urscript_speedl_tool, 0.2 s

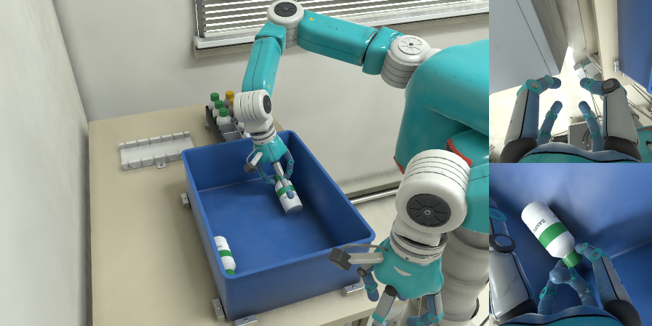R 83 630 776, 32 95 0, -23 8 97, 72, tips 0 -103 102, 19 0 128, 0 -17 79, -18 0 126. L 202 493 319, 2 100 0, -72 1 69, 43, tips 0 28 123, 28 0 123, 0 -28 123, -28 0 123. Base. Camera 693, -1 60 80, 100 1 0

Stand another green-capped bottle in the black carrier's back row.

speedl(in_tool([-0.018, -0.006, -0.097, -0.06, 0.27, 0.22]), a=5) # right
rq_move(109) # right
set_thumb([0.000, 0.000, 0.000]) # right
set_index([0.000, 0.000, 0.000]) # right
set_middle([0.000, 0.000, 0.000]) # right
set_ring([0.000, 0.000, 0.000]) # right
speedl(in_tool([0.000, 0.000, 0.000, 0.00, 0.00, 0.00]), a=5) # left
rq_move(169) # left
set_thumb([0.000, 0.000, 0.000]) # left
set_index([0.000, 0.000, 0.000]) # left
set_middle([0.000, 0.000, 0.000]) # left
set_ring([0.000, 0.000, 0.000]) # left
set_base([0.000, 0.000, 0.00])
